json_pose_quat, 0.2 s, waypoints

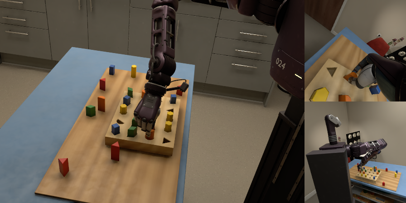R 395 -166 70, 0 -1 -100, 66 75 0, 3, tips 13 26 104, 14 47 106, 6 37 53, -8 35 47, -18 35 43. Base. Camera 676 475 675, -33 -75 -58, -93 35 8
{"arm": {"position": [0.395, -0.166, 0.070], "rotation": [0.003, 0.354, 0.935, -0.002], "gripper": 0.003, "thumb": [0.013, 0.026, 0.104], "index": [0.014, 0.047, 0.106], "middle": [0.006, 0.037, 0.053], "ring": [-0.008, 0.035, 0.047], "little": [-0.018, 0.035, 0.043]}, "base": [0.000, 0.000, 0.000]}

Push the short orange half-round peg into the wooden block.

{"arm": {"position": [0.395, -0.167, 0.065], "rotation": [0.003, 0.355, 0.935, -0.002], "gripper": 0.000, "thumb": [0.015, 0.038, 0.101], "index": [0.016, 0.035, 0.101]}}
